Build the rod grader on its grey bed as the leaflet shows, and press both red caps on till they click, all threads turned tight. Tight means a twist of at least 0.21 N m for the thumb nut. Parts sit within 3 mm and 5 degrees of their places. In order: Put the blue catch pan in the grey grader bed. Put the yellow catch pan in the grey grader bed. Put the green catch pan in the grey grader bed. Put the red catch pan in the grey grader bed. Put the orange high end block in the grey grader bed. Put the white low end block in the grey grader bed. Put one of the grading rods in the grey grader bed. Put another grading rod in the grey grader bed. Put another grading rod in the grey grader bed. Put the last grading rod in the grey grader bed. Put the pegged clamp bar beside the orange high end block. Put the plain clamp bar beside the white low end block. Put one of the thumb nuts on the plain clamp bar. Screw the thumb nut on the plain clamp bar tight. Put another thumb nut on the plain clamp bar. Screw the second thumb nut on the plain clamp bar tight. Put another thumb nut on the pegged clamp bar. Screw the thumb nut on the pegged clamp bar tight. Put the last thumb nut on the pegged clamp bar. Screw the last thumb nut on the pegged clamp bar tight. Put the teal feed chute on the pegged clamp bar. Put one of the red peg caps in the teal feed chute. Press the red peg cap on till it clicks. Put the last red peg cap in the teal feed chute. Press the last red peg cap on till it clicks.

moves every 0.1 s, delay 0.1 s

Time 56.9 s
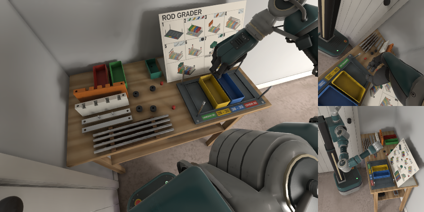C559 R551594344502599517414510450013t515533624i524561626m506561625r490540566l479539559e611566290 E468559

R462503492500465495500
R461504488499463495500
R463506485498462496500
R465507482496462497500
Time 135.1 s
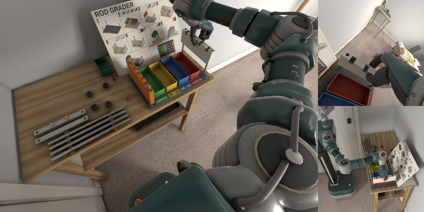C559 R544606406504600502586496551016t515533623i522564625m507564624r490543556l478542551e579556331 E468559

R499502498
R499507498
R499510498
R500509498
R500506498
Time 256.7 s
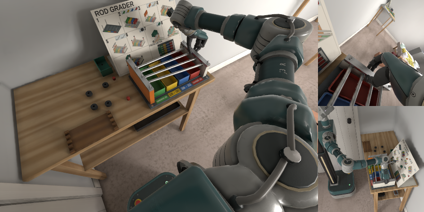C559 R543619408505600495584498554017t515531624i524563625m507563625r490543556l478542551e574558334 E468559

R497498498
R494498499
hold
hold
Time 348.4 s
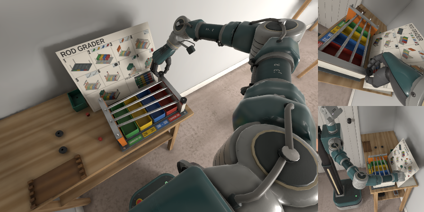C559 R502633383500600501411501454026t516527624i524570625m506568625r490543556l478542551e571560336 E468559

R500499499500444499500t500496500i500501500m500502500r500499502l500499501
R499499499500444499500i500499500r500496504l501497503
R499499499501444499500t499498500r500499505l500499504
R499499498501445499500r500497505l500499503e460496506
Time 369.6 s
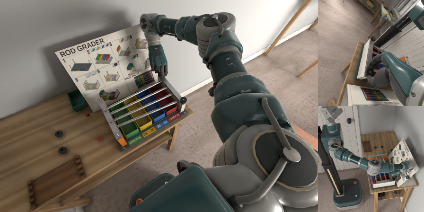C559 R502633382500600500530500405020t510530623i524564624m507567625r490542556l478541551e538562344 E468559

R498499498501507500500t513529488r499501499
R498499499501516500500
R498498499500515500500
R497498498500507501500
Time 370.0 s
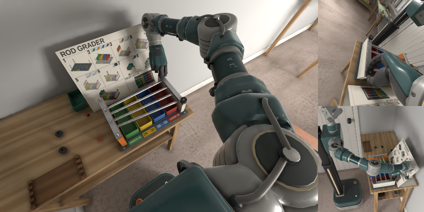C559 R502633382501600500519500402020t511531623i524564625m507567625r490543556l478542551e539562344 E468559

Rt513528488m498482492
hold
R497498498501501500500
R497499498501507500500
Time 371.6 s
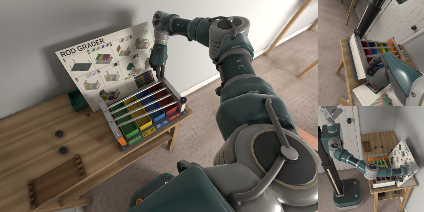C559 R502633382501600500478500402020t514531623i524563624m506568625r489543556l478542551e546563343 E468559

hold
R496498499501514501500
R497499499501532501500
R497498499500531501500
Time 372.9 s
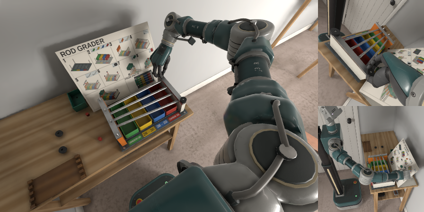C559 R502633382501600499434500424015t522534623i524561624m506568625r489543556l478542551e560563340 E468559

Rt490512496i498490497m500484494
Rm500486495
Rt492504499
Rt491494503i500496498m501497498r500500503l501499502
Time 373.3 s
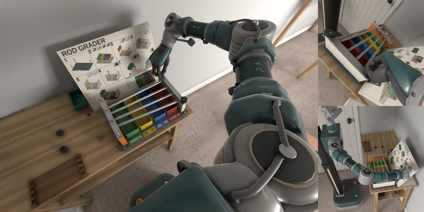C559 R502633382500600499432499426000t529554615i522559624m505559623r489543556l478542551e561563341 E468559

Rt491477508i501507501m501507501r500499504l501498505
Rt490469509i501512501m501513501r500499506l501497506
Rt489464510m500513502r500499504l501498506
Rt486459509i501507501m500508501
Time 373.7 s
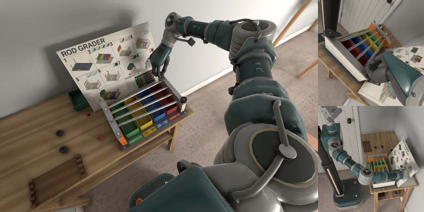C559 R502633382500600499432499427000t529552616i523565625m506565624r490542560l479540555e561563341 E468559

Rt484461505r500500502l500501503
Rt482463503m500499500r500500502l500500501
Rt483466501m500499500l500500501
Rt493486501r500500502
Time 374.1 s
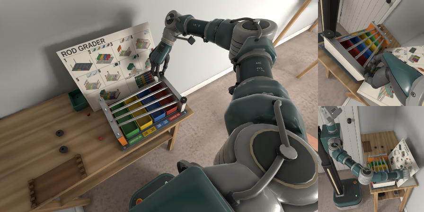C559 R502631383500600500431500427037t516521623i524572626m506573625r490541563l479539559e561563341 E468559

R499499498t505511501
Rt508518501
Rt507514500r500499501
Rt503507500
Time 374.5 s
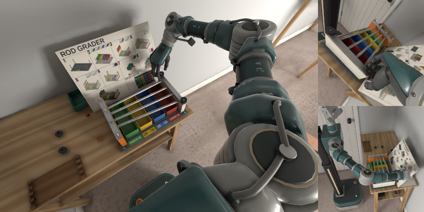C559 R502633383500600500432500427043t512514625i524572626m506572625r490541565l478539559e561563340 E468559

hold
hold
hold
hold
R500493498
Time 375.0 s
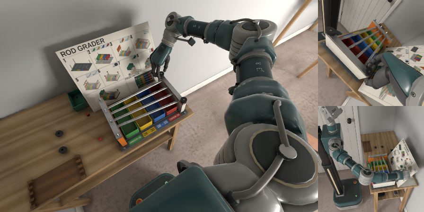C559 R502633383500600501432500427036t515521625i524572626m506572625r490540566l479539559e561563340 E468559

R500487498t500498500i500503500m500503500
R499485498500498500500t500497500
R498488497500496499500
R494489493500492499500
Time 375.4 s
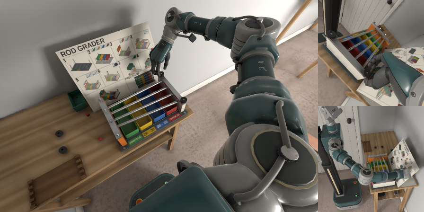C559 R502628383500600501434500425041t515519625i524575626m506575625r490540566l479539559e562561340 E468559

R490489489500488500500
R485490485500484500500
R482492481500482500500
R480493479500482500500e484496505
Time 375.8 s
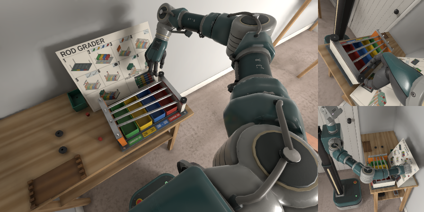C559 R496624377500600501453500412042t515518625i524575626m506575625r490540566l479539559e557560341 E468559

R480494479500481500500e482494505
R479495479500481500500
R479496478500481500500
R479497477500481499500
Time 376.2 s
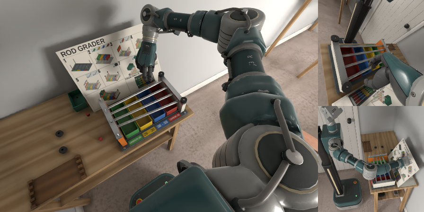C559 R487622368500600501479501402042t515518625i524575626m506575625r490540566l479539559e550558343 E468559

R478497478500482500500
R479497478500482500500
R480497479500481500500
R480498479500481500500
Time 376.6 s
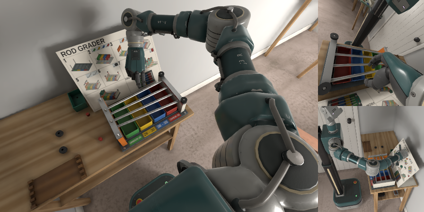C559 R479621360500600501504501400042t515518625i524575626m506575625r490540566l479539559e544557344 E468559

R481498480500481500500
R482498481500481500500
R483498483500482500500
R484498484500482499500
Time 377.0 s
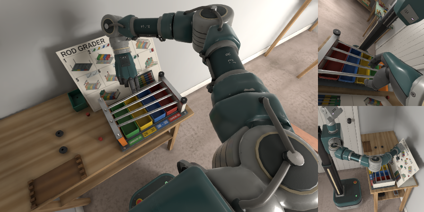C559 R470621352499600501535501406042t515518625i524575626m506575625r490540566l479539559e532557345 E468559

R485498484500481499500
R485498485500481500500
R486498485500481500500e478492498
R487499486500481500500
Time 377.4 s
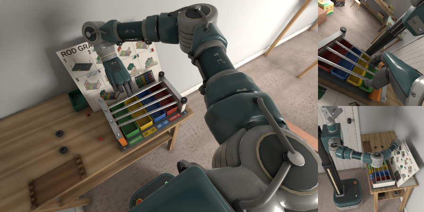C559 R465620346500600500557500418042t515518625i524575626m506575625r490540566l479539559e525557345 E468559

R487499487500481500500
R488499488500482500500
R488498488500482500500
R489498488500481500500
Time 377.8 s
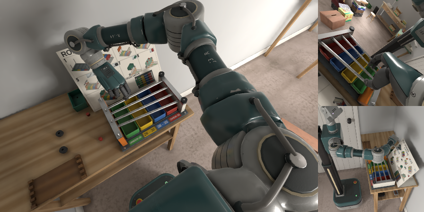C559 R459620341500600500580500440042t515518625i524575626m506575625r490540566l479539559e514554343 E468559

R489499488501481500500e474467491
R489499489501481500500e474466490
R490497490500482500500e480484492
R491500490499482500500e483492493
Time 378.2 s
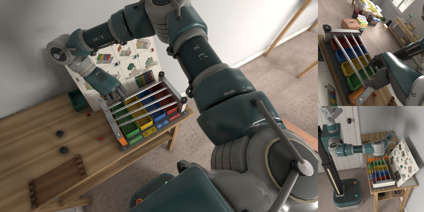C559 R455619337500600501593501462042t515518625i524575626m506575625r490540566l479539559e507545340 E468559

R491499491500481500500e483489492
R491499490501481500500e484491492
R491499490500481500500
R492499491500481500500
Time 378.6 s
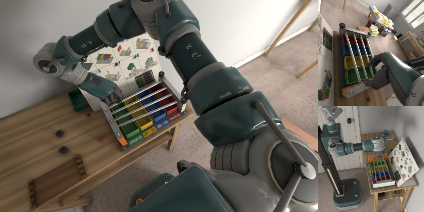C559 R451619333499600501599501490042t515518625i524575626m506575625r490540566l479539559e500540337 E468559

R492499491500481500500
R492499491500482500500
R491500491500482500500
R490500491501481500500
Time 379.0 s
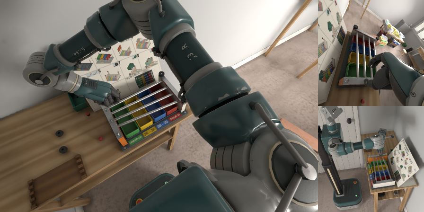C559 R447619329500600500598500522042t515518625i524575626m506575625r490540566l479539559e495539335 E468559

R490500491501481500500
R491501490500481500500
R490502490500481500500
R489502490500481500500
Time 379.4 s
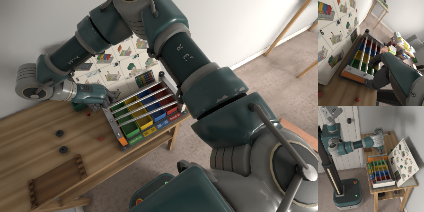C559 R443619326500600500587500549042t515518625i524575626m506575625r490540566l479539559e492537332 E468559

R489502490500482500500
R489502489500482500500
R488503489501481500500
R487504489501481500500e492504496
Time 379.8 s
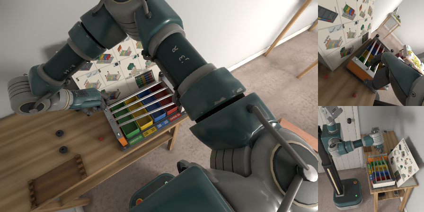C559 R438620322500600500573500568042t515518625i524575626m506575625r490540566l479539559e489537331 E468559

R486505488500481500500
R486506487500481500500
R485506487500482500500
R484507487500482500500e491507495
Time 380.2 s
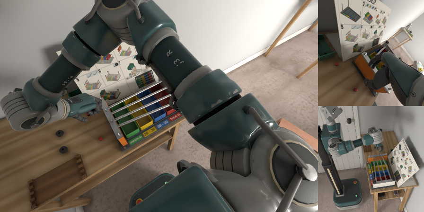C559 R432623318500600501550500586042t515518625i524575626m506575625r490540566l479539559e485538328 E468559

R483508486500481500500e495517500
R482509485500481501500e495525501
R481510485500481501500e497528502
R479512484500481500500e496530500
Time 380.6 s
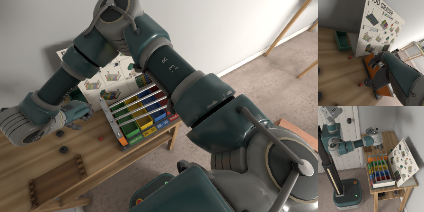C559 R423627311500600500521500598042t515518625i524575626m506575625r490540566l479539559e482547328 E468559

R477513483500481500500e494531498
R476514482500481501500
R475515482500482501500e493532493
R476515483500481501500e498540495
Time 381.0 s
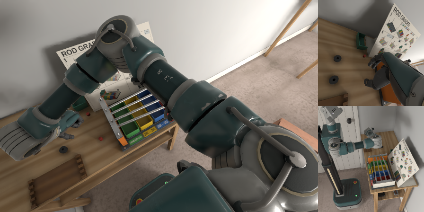C559 R414632305500600500496500600042t515518625i524575626m506575625r490540566l479539559e479555326 E468559

R479515485500481501500e500535495
R481513486500481501500e501529495
R483512486500481501500e502528495
R484511488500481501500e504526496
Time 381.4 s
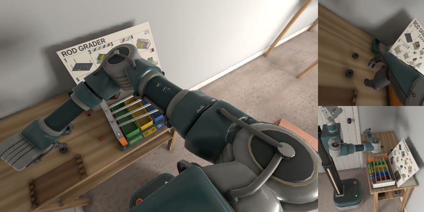C559 R404639298500600500465500594042t515518625i524575626m506575625r490540566l479539559e479573323 E468559

R486510490500482501500e507527497
R488510491500482500500e509527497
R490509492500481500500e508518499
R492508493500481501500e507506503
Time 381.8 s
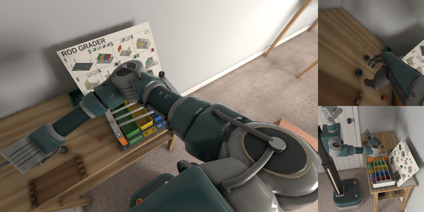C559 R399643295500600500443500582042t515518625i524575626m506575625r490540566l479539559e481582322 E468559

R493507495500481501500e505499505
R494506496500481501500e506497506
R496505496500483501500e506497506
R499503497500489500500e504498504
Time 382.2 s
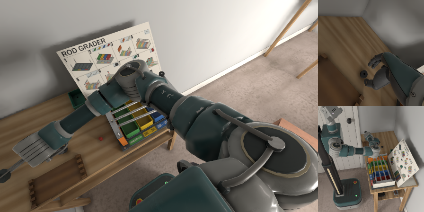C559 R396646293500600500422500563042t515518625i524575626m506575625r490540566l479539559e484583324 E468559

R500500499
hold
hold
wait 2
R501501499
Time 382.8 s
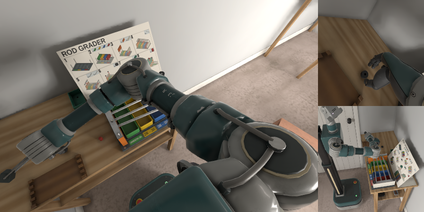C559 R396647293500600500418500558042t515518625i524575626m506575625r490540566l479539559e485582325 E468559

hold
hold
hold
R500501499500494500500
R500503499500489500500
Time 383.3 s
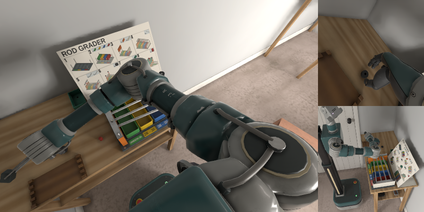C559 R396647293500600500418500558042t515518625i524575626m506575625r490540566l479539559e485582325 E468559

R500504500500490500500
R500504500500494500500
hold
hold
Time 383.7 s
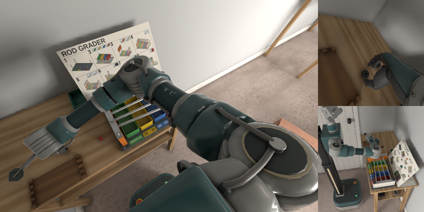C559 R396649293500600500411500546042t515518625i524575626m506575625r490540566l479539559e486581326 E468559

hold
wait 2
R500503499
R500508499
R501513499500500501500
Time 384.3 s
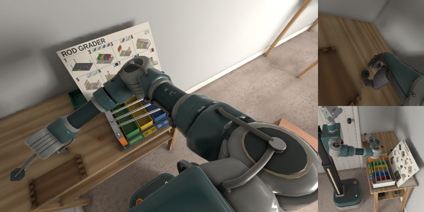C559 R396650293500600500411500546042t515518625i524575626m506575625r490540566l479539559e486582326 E468559

R501516499
R500515499
R500510499
R500505499
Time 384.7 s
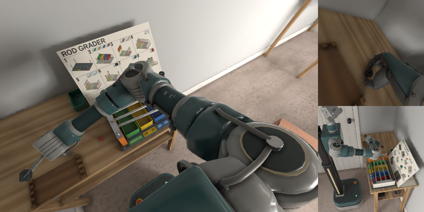C559 R396656293499600500411499546042t515518625i524575626m506575625r490540566l479539559e487585325 E468559

R500501499
hold
Rt501504500i500496500m500497500
Rt501510500i500490500m500492500
Rt501513500i500487500m500488500
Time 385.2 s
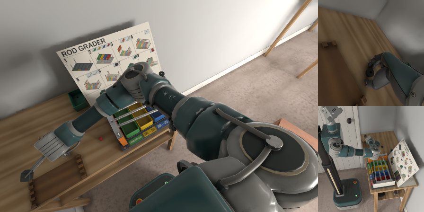C559 R396656293499600500411499546040t515519625i524573626m506574625r490540566l479539559e487586325 E468559

Rt500513500i500493500m500488500
Rt500505500i500494500m500495500
R500501500t500504499i499497499m500499499
Rt500509497i499495499m500497498r500500498l500501499
Rt501515496i499494498m500494497r500500497l501500497
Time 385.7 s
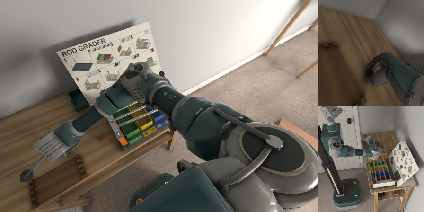C559 R396656293499600500411499546023t515526625i524563626m506565626r490540566l479539559e486586325 E468559

Rt501516495i499494498l501501497
Rt501516495i499492497m500492497r500500497
Rt501516496i499492498r500500497l501501498
Rt501513497i499493498l500500498
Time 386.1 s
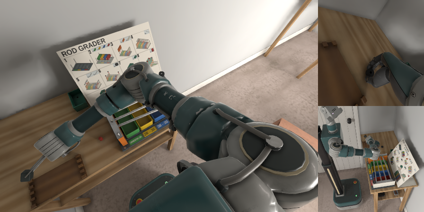C559 R396656293499600500411499546021t515528624i524562625m507565625r490540562l479540556e487586325 E468559

Rt500512498i499494499m499493498r500500497l500500498
R500500499t501514496i498493498m499492497l500500498
R500496499t501516496r500501497l500501498
R501492499l500501498
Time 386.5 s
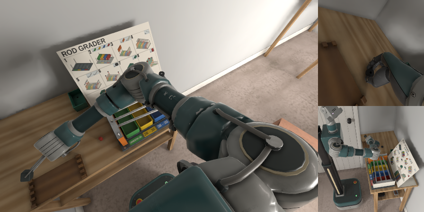C559 R396656293499600500411499546021t515528625i524562626m506565625r490540559l479540554e487586325 E468559

R502486501500503500500t500511497i499494498m500494498r500501498l500501498
R505482504500505500500r500501498
R511476512500507500500l500501499
R517472521500509500500r500501499
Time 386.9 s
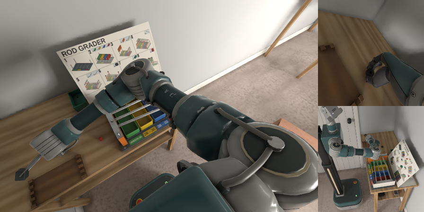C559 R397650294499600500414499551021t515527625i524562626m506565625r490542557l478541551e489581328 E468559

R524472528500509500500
R528473532500507500500t501514496m500493497r500501499e530486521
R530474534500506499500t501516496i499493498e535486521
R531476534500506499500m500492497
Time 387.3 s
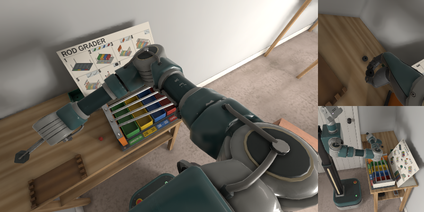C559 R406639305498600500420499560021t515527625i524562626m506565625r490542556l478542551e497576334 E468559

R531477535501506500500
R531477535500508500500
R530476535500509499500t500511497i499495498m500494498
R529477534500509499500
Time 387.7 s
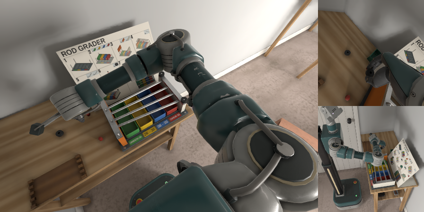C559 R420629321498600500427499568021t515528625i524562626m506565625r490543556l478542551e513569342 E468559

R528479533500511499500i499495499
R527483531500512500500
R520490522500511500500
R512497513500509499500
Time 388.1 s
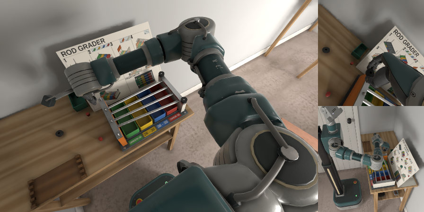C559 R433619337498600500440499580021t515527624i524562626m507565625r490543556l478542551e529563345 E468559

R504502506501506499500
R501504501501503500500
R500504499500501500500
hold
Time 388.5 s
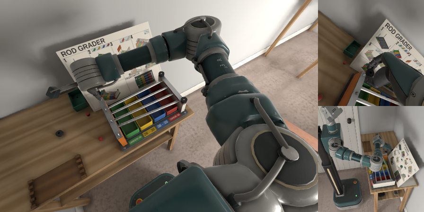C559 R436620340499600500446499584021t515527624i524562626m507565625r490543556l478542551e529564345 E468559

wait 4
R500499498
R499499498
hold
hold
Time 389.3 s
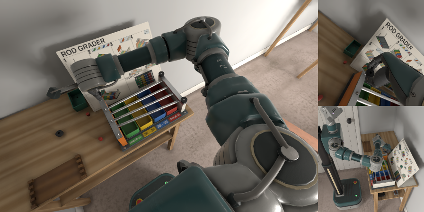C559 R435621340499600500446499584021t515527624i524562626m507565625r490543556l478542551e529564345 E468559

hold
Re500492501
Re496480501
Re494471501
hold
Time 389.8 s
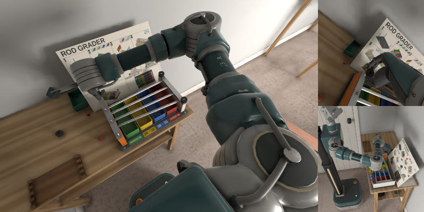C559 R435621340499600500446499584021t515527624i524562626m507565625r490543556l478542551e527556345 E468559

Re492466498
Re488457496
R500498499500501500500t501512497m499493498e489464495
Rm499494498e495481497
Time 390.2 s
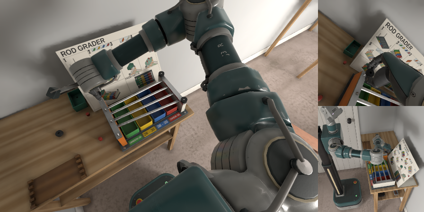C559 R435620340499600501446499584021t515527624i524562626m507565625r490543556l478542551e524545344 E468559

hold
hold
hold
hold
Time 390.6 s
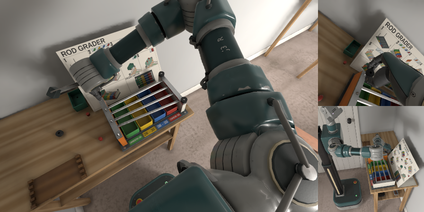C559 R435620340499600500447499585021t515527624i524562626m506565626r490543556l478542551e523540343 E468559

R499504499
R498508500
R498510500
R499509499
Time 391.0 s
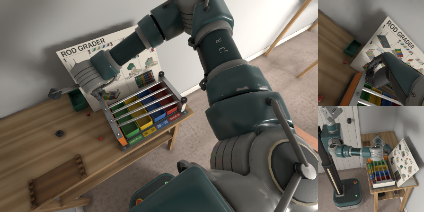C559 R435623340499600500447499585021t515527624i524562626m506565626r490543556l478542551e522542344 E468559

R500506499
hold
hold
hold
hold
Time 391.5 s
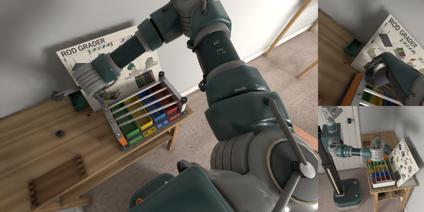C559 R435625340499600500447499585021t516527624i524562626m506565626r490543556l478542551e522543344 E468559

R500501499
R499503499
R499504499
R500504499
R500502499
